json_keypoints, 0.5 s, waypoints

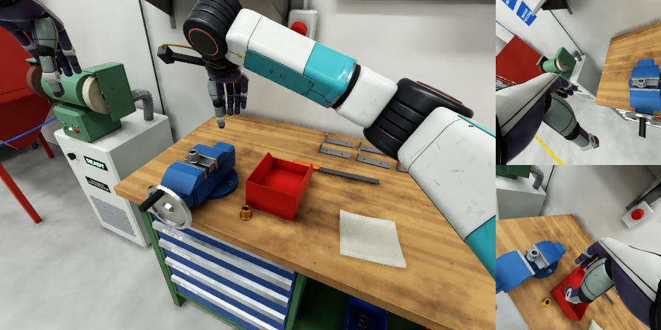R 624 -144 1209, -1 0 -100, 92 -40 -1, 49, tips 15 15 122, 21 79 123, 4 79 123, -12 80 120, -28 81 106. L 626 130 1321, 0 0 -100, -100 0 0, 93, tips 15 10 122, 21 -103 119, 4 -105 123, -13 -106 119, -28 -101 98. Camera 116 -28 1446, 76 -26 -59, -32 -95 0
{"right": {"points": [624.8, -144.0, 1329.4, 592.4, -130.4, 1209.6, 655.4, -157.9, 1209.2], "thumb": [15.1, 15.3, 122.2], "index": [21.2, 79.1, 123.1], "middle": [4.0, 78.9, 123.0], "ring": [-12.4, 80.0, 119.8], "little": [-27.7, 81.3, 106.4]}, "left": {"points": [625.7, 130.2, 1440.9, 569.2, 130.2, 1320.9, 682.3, 130.2, 1320.9], "thumb": [15.0, 9.7, 122.0], "index": [21.3, -103.4, 119.1], "middle": [4.0, -104.9, 122.9], "ring": [-12.6, -105.6, 119.4], "little": [-28.4, -101.5, 98.4]}}

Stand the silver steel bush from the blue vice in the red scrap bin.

{"right": {"points": [700.2, -82.5, 1258.4, 679.1, -66.1, 1138.4, 720.7, -99.7, 1138.4], "thumb": [16.0, 30.0, 119.3], "index": [21.1, 69.8, 122.1], "middle": [4.1, 73.0, 122.0], "ring": [-12.5, 77.8, 119.8], "little": [-27.7, 79.6, 107.2]}, "left": {"points": [625.8, 130.3, 1440.8, 569.2, 130.3, 1320.8, 682.3, 130.3, 1320.7]}}
